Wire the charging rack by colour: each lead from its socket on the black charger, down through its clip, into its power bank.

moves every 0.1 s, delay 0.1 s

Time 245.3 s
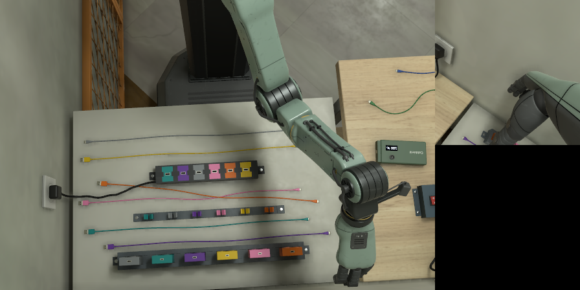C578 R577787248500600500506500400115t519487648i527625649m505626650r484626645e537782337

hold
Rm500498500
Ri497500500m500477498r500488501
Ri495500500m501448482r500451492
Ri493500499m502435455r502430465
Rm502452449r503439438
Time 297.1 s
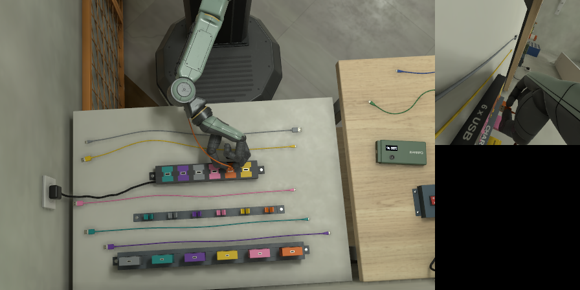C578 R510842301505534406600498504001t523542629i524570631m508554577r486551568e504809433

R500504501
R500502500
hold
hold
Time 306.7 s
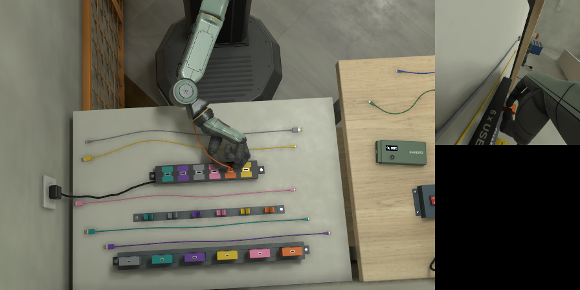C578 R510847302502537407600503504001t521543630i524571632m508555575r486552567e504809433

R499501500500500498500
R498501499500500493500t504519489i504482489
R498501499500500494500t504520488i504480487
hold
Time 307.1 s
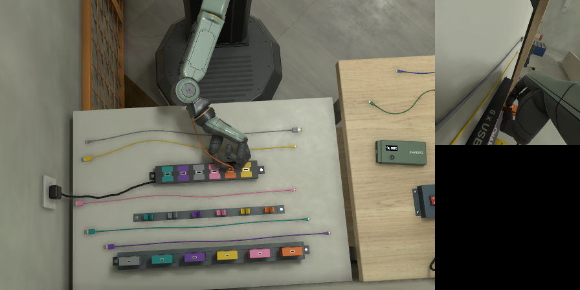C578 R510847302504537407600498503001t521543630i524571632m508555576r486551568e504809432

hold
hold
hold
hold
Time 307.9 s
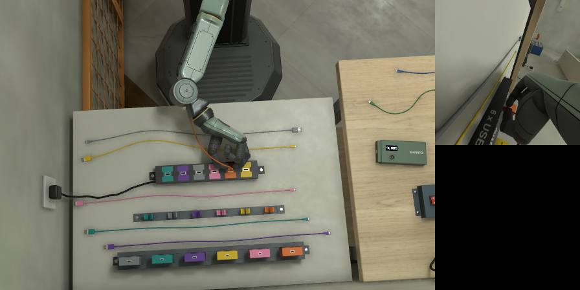C578 R510847302504537407600498504001t521543630i524571632m508555576r486551568e504809432

Rt502495499i500504498m500498511r500500508
Rt501493500i499506499m500500509r500498510
Rt501492500i499507500m500501505
Rt500496500m500500503
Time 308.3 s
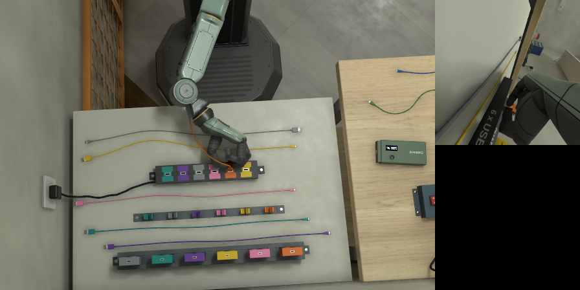C578 R510847302504537407600498503009t522537629i524576630m508553587r486549579e504809432

Rt500499500i500501500m500500502
hold
Rm500500502
R500499500
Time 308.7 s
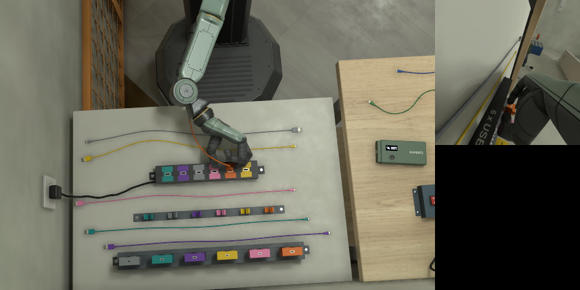C578 R510847302504537407600498504010t522536629i523577630m508553588r486549580e504809432

hold
R500500500501500500500
R500498498504500500500
R501496496509500501500
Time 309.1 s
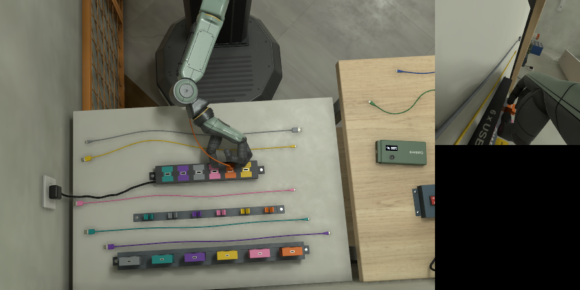C578 R510847302504538408600498504010t522536629i524577630m508553590r486549580e504809432

R502494494515499501500
R502493494521499500500
R500493494525499499500
R500494495527498498500
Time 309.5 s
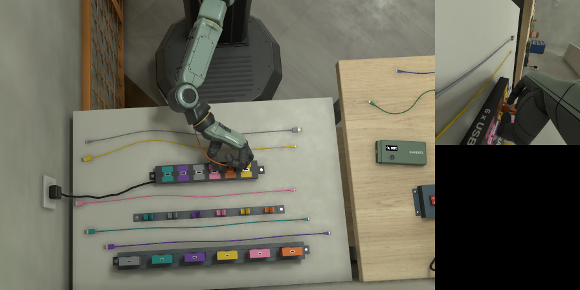C578 R511845300505560420600498504010t522536629i524577630m508553590r486549580e501809421

R500494496527497497500
R499495496527497497500
R499496497523498498500m499499500
R500497498517498498500
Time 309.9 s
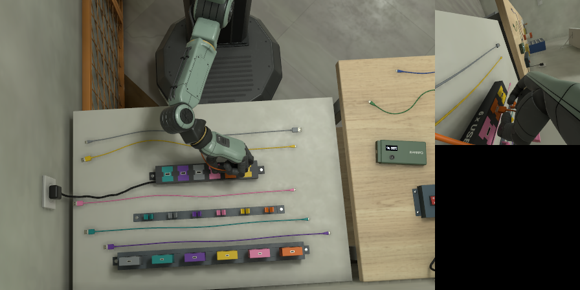C578 R510844299510586450600492505010t522536629i524577630m508553590r486549580e496805402

R501498499510499499500
hold
hold
hold
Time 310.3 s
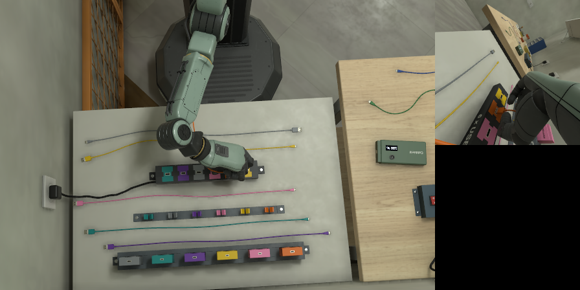C578 R511843300511592461599490505010t522536629i524577630m507552590r486549580e495803398

Rm501500500
hold
hold
hold
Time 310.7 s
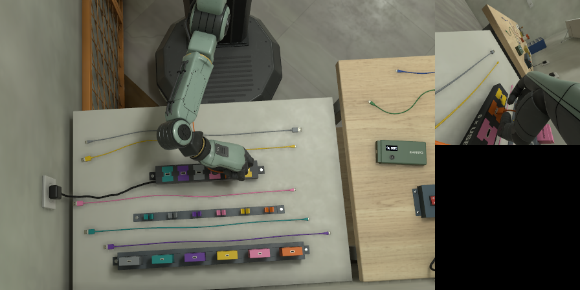C578 R511843300511591461599490505010t522536629i524577630m508552590r486549580e495803398

hold
hold
hold
R499500499t500502500i500497500
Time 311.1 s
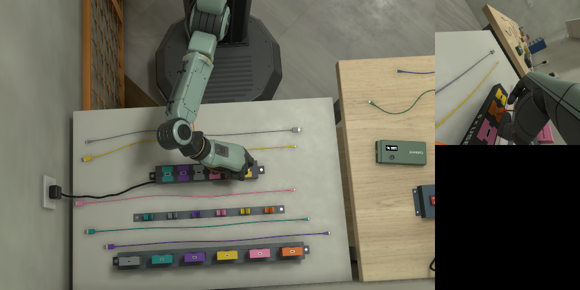C578 R511843300511591461599490505010t522536629i524577630m508552590r486549580e495803398

R499500498t500504500i500495500
R498500497t500504500
Rt500503500i501495500
R499501499i501495500
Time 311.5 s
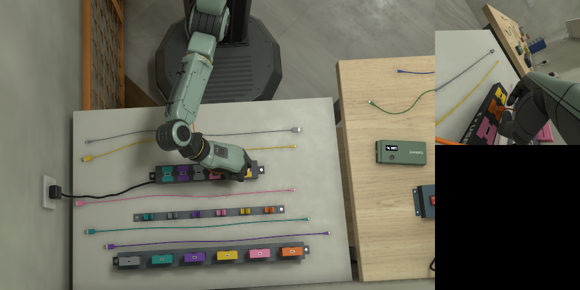C578 R510843299511591461599490505003t523540629i524571631m508552590r486549580e495803397

Rt500501500i501495500
Rt499503500i500495500
Rt500504500i500495500
R500500500t500504500i500501500
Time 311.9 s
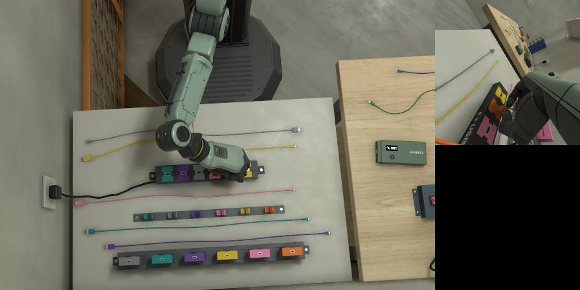C578 R510843299511591461599490505000t522543629i525566631m508552590r486549580e495803397

Rt500505500
hold
Rt500505500
Rt500505500
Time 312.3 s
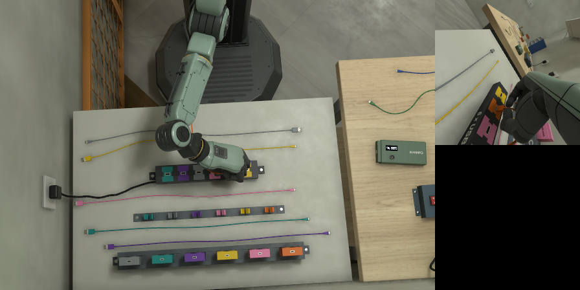C578 R510843299511591461599490505000t522547629i525569631m508552590r486549580e495803397

hold
Rt501500499
Rt502505497i501493497m500500498r500500499
Rt502510494i502488494m500499496r500500496
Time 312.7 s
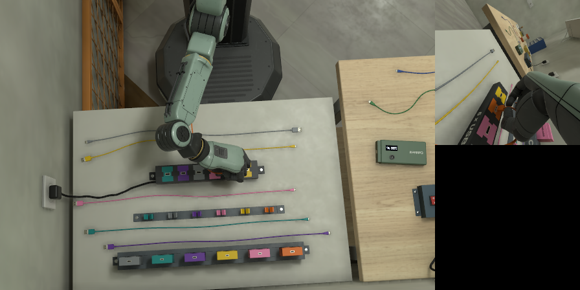C578 R510843299511591461599490505000t522548629i525569631m508552590r486549580e495803397

Rt503515491i503485491
Rm500500496r500500496
Rm500500496r500500497
Rm500500496r500500497
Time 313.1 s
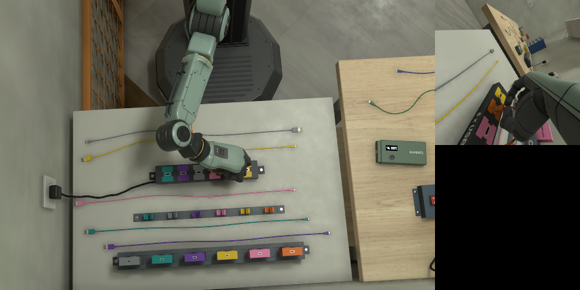C578 R510843299511591461599490505000t524549629i529570632m508552585r486549575e495803397

Rm500500496r500501497
Rm500500496r500501497
R499503501
R499504501m500500496r500501497
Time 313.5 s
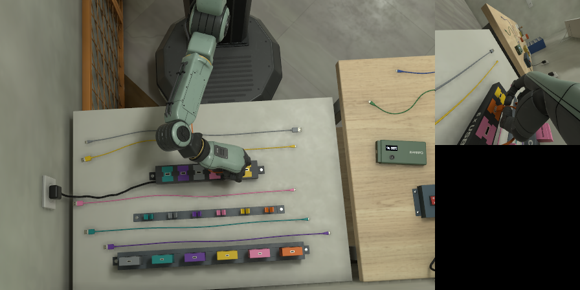C578 R510843299512591461599490505000t524549628i529570632m508552579r486550571e495803397

R498505502501499499500
R498507502501499498500
R498507500500500497500i498484490m500502499r500501498
R498508500500500496500
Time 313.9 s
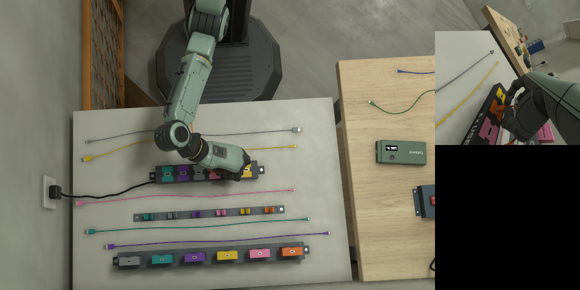C578 R510844299515591462599486505000t521550627i528571632m508552577r486551569e494803397

R499509501500500495500
R499510500500500496500
R500511499501500497500
R501510499501500498500
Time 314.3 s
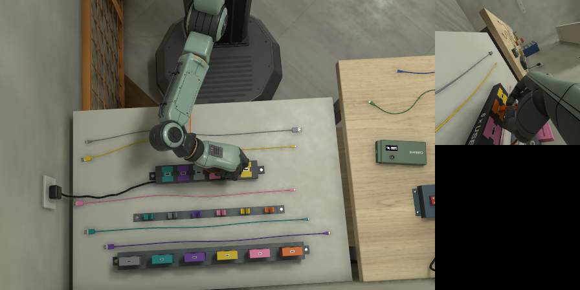C578 R510846300521590462598480505000t519550626i524571632m508554576r486551567e493803397

hold
Rt505512495m500500499
hold
hold
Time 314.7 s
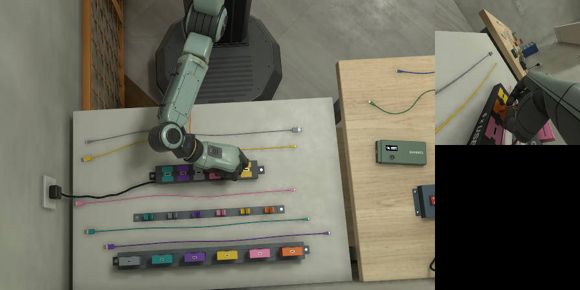C578 R510846300521590462598480506000t519550626i524571632m508554576r486551567e493803396

R500506499t505508496i503487492m500500502r500500501
R500505499t504496501i501497496m500499507r500498506
R500503500t503486503i499507498m500499508r500500508
R500501501t502482505i498510499m500500507r500498510
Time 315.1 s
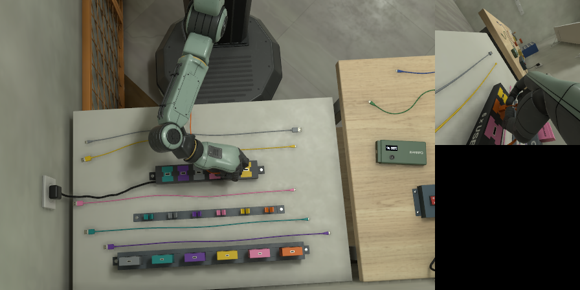C578 R510846299521590462598480505000t521546626i524573630m508553582r486550574e493803396

R499500502t503480506i498511501m499501509
R499501502t502483503i499505500m499500510r500498504
R500497504i499501500m499500509
R500495508i500499500m500500506
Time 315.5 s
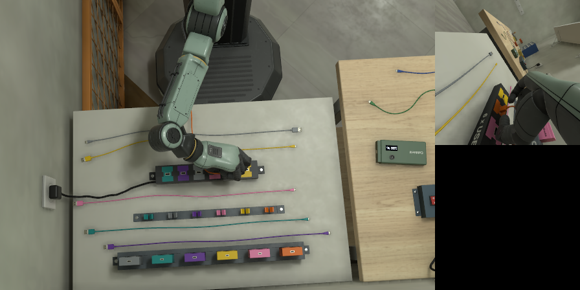C578 R510845301521590462598480505021t523527629i523581630m507552593r486548579e493803398

R501491516t500500499
R502486524t499504499m500500501
R508484531503500504500t499506500m500499498
R517485536506501509500t499505500
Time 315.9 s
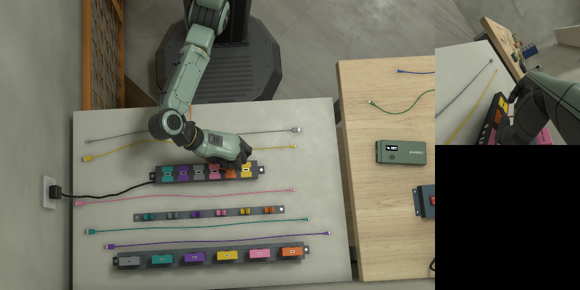C578 R511840311519591463598482505018t522530629i523580631m508552594r486548579e496806406

R527490538509502513500t500503500m500499497
R534495538510502516500m500500498
R535498538510502518500m500500498
R532501539508502517500
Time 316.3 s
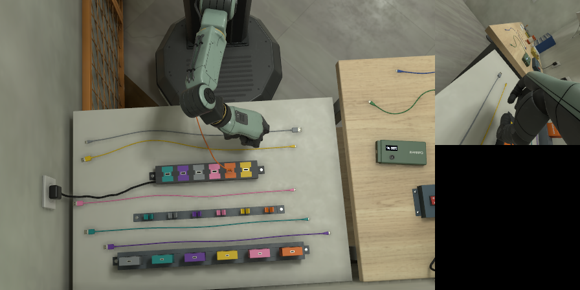C578 R524837328494597476600506500014t522533629i523580631m508552591r486548579e503808417

R530502539506501515500m500501499
R527504539505500513500
R524507539505499513500
R522509539504499513500
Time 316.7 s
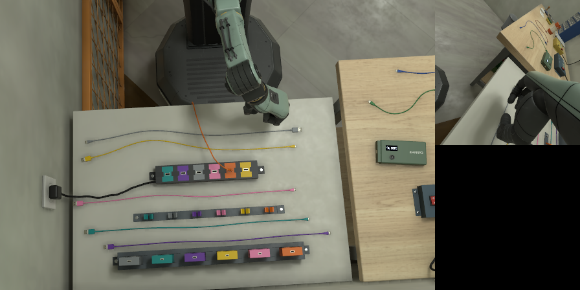C578 R535839346472595484596529501014t522533629i523580631m508553590r486548579e504809427

R518512537503500513500
R514517537502500514500
R512520537502500515500
R508525534501501516500
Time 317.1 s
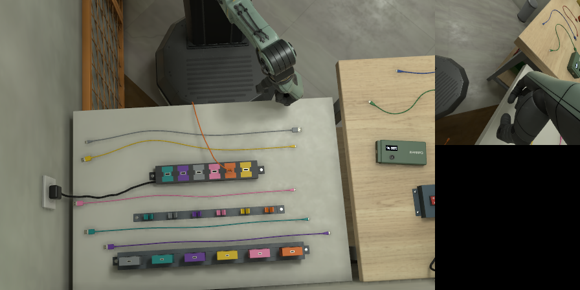C578 R541847365448584487585553502014t522533629i523580631m508553590r486548579e501809434

R504531531500502518500
R501530525500502516500
R499525517500502513500
R498516509499502508500
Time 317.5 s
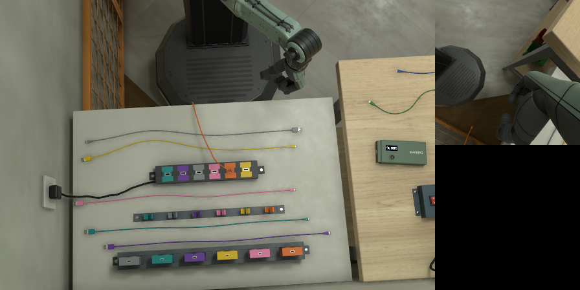C578 R541858374429570488570571499014t522533629i523580631m508553590r486548579e499809435

R499507504
hold
hold
hold
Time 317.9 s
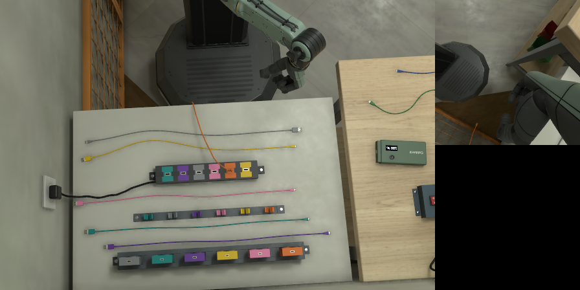C578 R540859375429569488570572498015t522533629i523580631m508553590r486548579e498809435

Rt500499501i499501502
Rt501492510i498510512
Rt500477519i496527519
Rt499465518i497536515
Rt498465509i499530506
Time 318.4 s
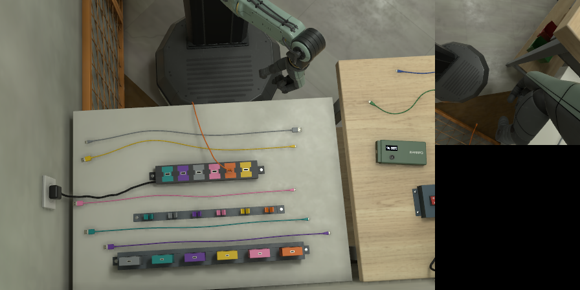C578 R540859375429569489570572498039t523518644i520600648m508553590r486548579e498809435

Rt498477501i501516499
Rt498489498i501507498
hold
Rt499498499
